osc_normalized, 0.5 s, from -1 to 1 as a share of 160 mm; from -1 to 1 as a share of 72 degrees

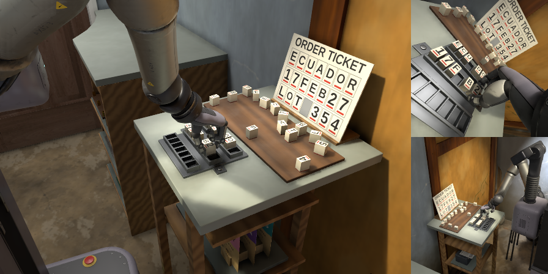R 423 -138 835, 1 0 -100, 100 10 1, 11, tips 13 23 105, 13 55 105, 5 37 56, -8 35 50. Base. Camera 210 -701 1261, 28 78 -55, 93 -36 -2

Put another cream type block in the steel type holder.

[-0.001, 0.001, -0.014, -0.003, 0.005, -0.007, 1.00, 0.001, -0.020, 0.004, -0.004, 0.019, 0.009, 0.000, 0.000, 0.000, 0.000, 0.000, 0.000, 0.000, 0.000, 0.000]
